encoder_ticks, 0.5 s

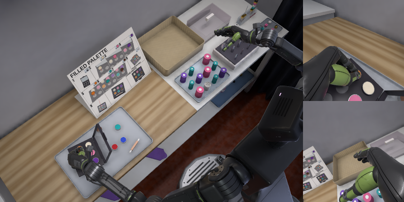R joints 17 70 2 119 -110 54 -95, 502 -307 295, 41 75 -52, 86 -51 -7, 96, tips 15 -12 123, 21 106 124, 4 106 125, -13 107 122, -28 104 102. L joints 28 49 -15 61 57 -32 50, 616 526 35, 55 -44 -71, -62 -78 -1, 0, tips 18 -40 124, 17 -50 125, 7 -44 64, -10 -41 58, -21 -40 52. Torso joints 385. Base. Camera 72 558 1378, 33 -32 -89, -67 -74 1
2238,2846,2071,3402,796,2661,965,96,15,-12,123,21,106,124,4,106,125,-13,107,122,-28,104,102,2363,2611,1878,2740,2701,1680,2617,0,18,-40,124,17,-50,125,7,-44,64,-10,-41,58,-21,-40,52,385,0,0,2048

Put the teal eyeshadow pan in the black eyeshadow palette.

2237,2847,2072,3403,797,2662,966,96,15,-12,123,21,106,124,4,106,125,-13,107,122,-28,104,102,2342,2674,1895,2885,2639,1585,2755,24,15,-17,124,15,-76,125,7,-44,69,-10,-40,65,-20,-40,57,384,0,0,2048
